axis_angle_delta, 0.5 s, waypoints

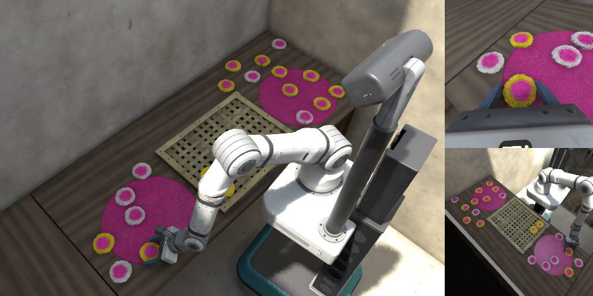R 374 525 20, 62 39 -68, 54 -84 0, 74. Base. Camera -155 822 1360, 36 -47 -80, -79 -62 1

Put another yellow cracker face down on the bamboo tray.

position: 0.3 -1.1 3.9; rotation: 0.31 0.88 -0.36 7.7; gripper: 7.2
base: 0.0 0.0 0.0
